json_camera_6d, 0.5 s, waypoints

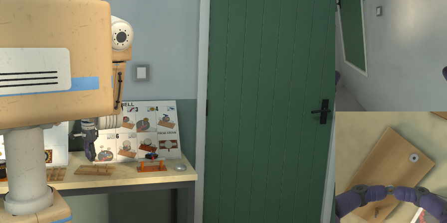R -338 214 1401, -1 98 22, -51 -19 84, 7, tips 0 -13 130, 0 11 130. L -785 -271 929, 60 -9 80, -80 -9 59, 126, tips 0 75 146, 0 -74 147. Base. Camera 553, 1 -98 -21
{"right": {"position": [-0.338, 0.214, 1.401], "rotation": [-0.862, 0.101, -0.498, -0.507, -0.194, 0.840], "gripper": 0.007, "thumb": [0.000, -0.013, 0.130], "index": [0.000, 0.011, 0.130]}, "left": {"position": [-0.785, -0.271, 0.929], "rotation": [-0.018, 0.991, 0.131, -0.802, -0.093, 0.590], "gripper": 0.126, "thumb": [0.000, 0.075, 0.146], "index": [0.000, -0.074, 0.147]}, "base": [0.000, 0.000, 0.000]}

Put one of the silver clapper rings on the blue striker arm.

{"right": {"position": [-0.234, 0.170, 1.401], "rotation": [-0.861, 0.101, -0.498, -0.508, -0.189, 0.840], "gripper": 0.000, "thumb": [0.000, -0.006, 0.126], "index": [0.000, 0.000, 0.124]}, "left": {"position": [-0.784, -0.271, 0.929], "rotation": [-0.020, 0.991, 0.131, -0.803, -0.094, 0.589], "gripper": 0.126, "thumb": [0.000, 0.075, 0.146], "index": [0.000, -0.074, 0.147]}, "base": [0.000, 0.000, 0.000]}
